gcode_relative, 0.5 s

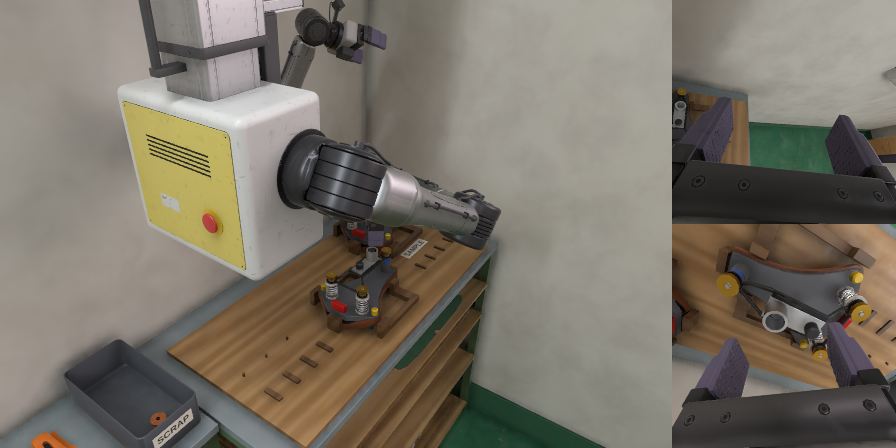R 472 -5 248, 0 1 -100, -79 -61 -1, 80. L 624 128 691, 82 -42 -39, -20 -85 49, 94. Base. Camera -518 -653 972, 68 53 -51, 61 -79 -1

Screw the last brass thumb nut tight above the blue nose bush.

T1 G91 G1 X-85.3 Y-11.3 Z5.6 A-0.3 B-0.2 C20.2 S80.1
